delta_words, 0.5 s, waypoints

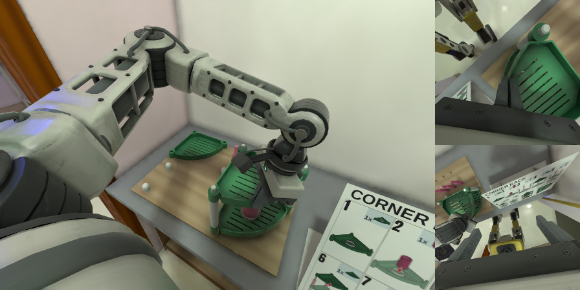R 306 44 113, 0 100 0, 76 0 -65, 110. L 89 349 227, -21 98 -1, -9 -1 100, 2. Base. Head 40 39. Camera 551, 0 63 77, 100 0 0

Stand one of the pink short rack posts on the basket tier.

R right 0 L down 1 tipright 1 open 28 B500500500
